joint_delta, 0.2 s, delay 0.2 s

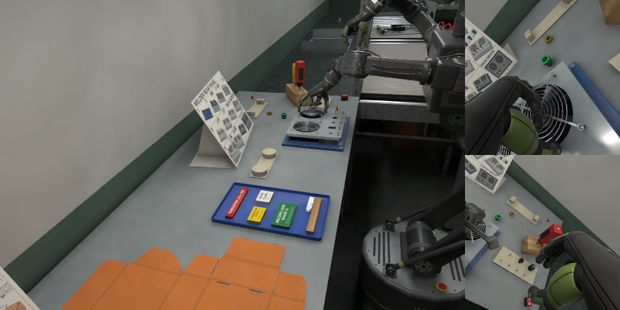R joints 136 69 -99 125 91 -89 55, 394 -273 332, 1 -2 -100, 100 -1 1, 36, tips 15 21 124, 23 72 126, 6 72 125, -10 40 66, -22 39 59. L joints 95 -1 -108 80 62 -74 89, 524 -82 70, -4 8 -100, -100 0 4, 57, tips 15 -5 124, 19 -31 88, 4 -123 121, -9 -33 68, -19 -34 62. Torso joints 424. Base. Camera 315 1497 690, 33 -82 -47, -94 -34 -7

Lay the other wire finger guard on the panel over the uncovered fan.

R500500500500500500500501t500499500i500501500m500500500r500500499l500500500 L496503497505491507503497t500499500i500500500m500501501r500500499l501500501 B500500500
